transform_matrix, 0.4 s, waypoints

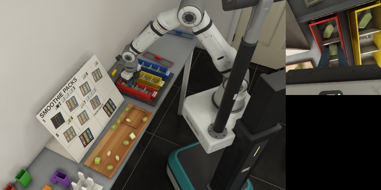R 363 406 897, -1 0 -100, 51 -86 -1, 20. Base. Camera -616 748 2003, 61 -25 -75, -38 -92 0
matrix: 0.861 0.508 -0.006 0.363 0.509 -0.861 0.004 0.406 -0.003 -0.007 -1.000 0.897; gripper: 0.020
base: 0.000 0.000 0.000

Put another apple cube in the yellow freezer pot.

matrix: 0.861 0.509 -0.003 0.363 0.509 -0.861 0.002 0.407 -0.001 -0.003 -1.000 0.891; gripper: 0.025
